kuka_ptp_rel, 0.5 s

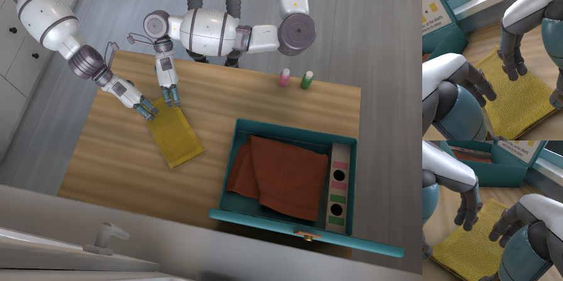R joints 121 69 -117 110 109 -22 -13, 649 -241 820, -10 30 -95, 77 62 12, 63, tips 21 17 153, 30 100 155, 6 100 155. L joints 94 11 -89 112 25 -109 111, 604 -164 817, 10 -5 -99, -94 -32 -8, 64, tips 21 -16 153, 30 -100 155, 6 -100 155. Torso joints 410. Camera 1217 38 1873, -37 -4 -93, 0 100 -4

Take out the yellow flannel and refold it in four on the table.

R: PTP_REL {A1 -3.91, A2 -0.11, A3 2.04, A4 -1.70, A5 3.59, A6 0.57, A7 -4.75}
R: GRIP(63.2)
L: PTP_REL {A1 -1.44, A2 1.00, A3 -1.02, A4 -0.35, A5 -2.04, A6 2.32, A7 0.14}
L: GRIP(64.0)
